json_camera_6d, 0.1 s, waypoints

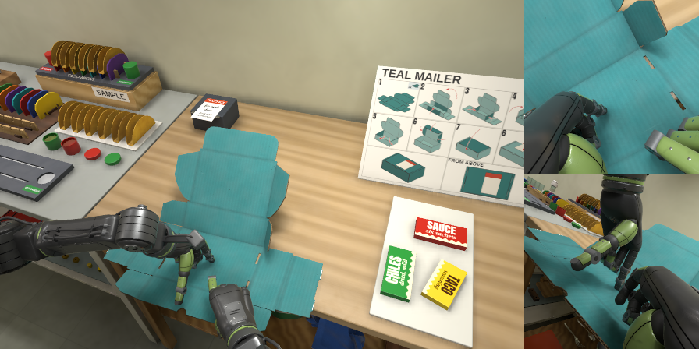R -98 278 774, -28 33 90, -24 -93 26, 28, tips 17 17 107, 16 76 107, 6 44 74, -10 40 66, -21 39 59. L -139 225 807, 16 90 42, -33 45 -83, 92, tips 13 31 114, 15 -109 122, 6 -44 75, -10 -40 67, -21 -39 60. Base. Camera 1580, -7 -72 -69
{"right": {"position": [-0.098, 0.278, 0.774], "rotation": [-0.930, 0.147, -0.337, -0.243, -0.934, 0.263], "gripper": 0.028, "thumb": [0.017, 0.017, 0.107], "index": [0.016, 0.076, 0.107], "middle": [0.006, 0.044, 0.074], "ring": [-0.010, 0.040, 0.066], "little": [-0.021, 0.039, 0.059]}, "left": {"position": [-0.139, 0.225, 0.807], "rotation": [0.932, 0.007, -0.363, -0.328, 0.446, -0.833], "gripper": 0.092, "thumb": [0.013, 0.031, 0.114], "index": [0.015, -0.109, 0.122], "middle": [0.006, -0.044, 0.075], "ring": [-0.010, -0.040, 0.067], "little": [-0.021, -0.039, 0.060]}, "base": [0.000, 0.000, 0.000]}

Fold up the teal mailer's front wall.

{"right": {"position": [-0.095, 0.244, 0.759], "rotation": [-0.933, 0.128, -0.337, -0.226, -0.936, 0.271], "gripper": 0.027, "thumb": [0.016, 0.018, 0.106], "index": [0.016, 0.076, 0.107], "middle": [0.006, 0.044, 0.074], "ring": [-0.010, 0.040, 0.066], "little": [-0.021, 0.039, 0.060]}, "left": {"position": [-0.142, 0.232, 0.809], "rotation": [0.946, 0.007, -0.325, -0.314, 0.284, -0.906], "gripper": 0.091, "thumb": [0.013, 0.031, 0.114], "index": [0.016, -0.113, 0.120], "middle": [0.006, -0.044, 0.075], "ring": [-0.010, -0.040, 0.067], "little": [-0.021, -0.039, 0.060]}, "base": [0.001, 0.000, 0.000]}
